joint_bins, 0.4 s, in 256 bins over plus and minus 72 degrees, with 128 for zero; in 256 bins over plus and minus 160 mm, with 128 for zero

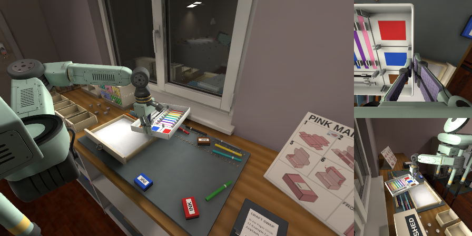R joints -77 109 84 124 69 83 29, 604 73 116, 0 -5 -100, -97 -25 2, 3. Torso joints 585. Base. Camera 207 -396 563, 67 51 -54, 61 -79 0

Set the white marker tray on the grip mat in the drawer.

124 128 126 132 129 127 85 0 128 128 128 128
